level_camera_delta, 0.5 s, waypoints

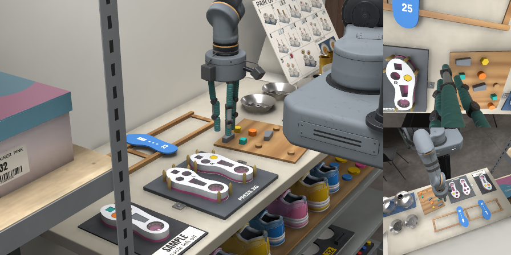R 75 671 1497, 0 100 -1, -22 1 97, 29. Camera 740, -1 41 91, 100 2 0

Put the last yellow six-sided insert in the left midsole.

R537511597501525500500
